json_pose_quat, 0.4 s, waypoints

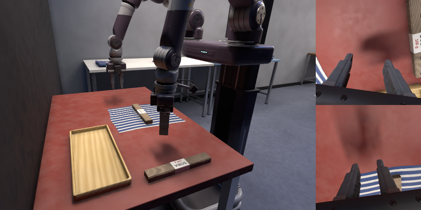R 492 -197 900, 0 0 -100, -100 0 0, 34. L 436 277 881, 0 -2 -100, 42 91 -1, 60. Base. Camera 685 785 1174, -38 -85 -36, -92 40 3
{"right": {"position": [0.492, -0.197, 0.900], "rotation": [0.001, -0.709, 0.706, -0.001], "gripper": 0.034}, "left": {"position": [0.436, 0.277, 0.881], "rotation": [0.002, 0.215, 0.977, -0.008], "gripper": 0.060}, "base": [0.000, 0.000, 0.000]}

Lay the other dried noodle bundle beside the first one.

{"left": {"position": [0.443, 0.398, 0.886], "rotation": [0.001, -0.024, 1.000, -0.001], "gripper": 0.064}}
